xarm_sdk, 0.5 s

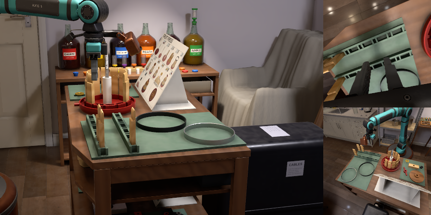R 559 -446 211, -1 0 -100, 30 95 0, 26. Camera 155 -1996 594, 37 88 -30, 92 -39 1
arm.set_servo_cartesian([559.0, -446.1, 211.1, -179.7, -0.6, 162.4])
arm.set_gripper_position(199)

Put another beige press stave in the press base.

arm.set_servo_cartesian([539.4, -558.7, 210.2, -179.1, 0.6, 101.8])
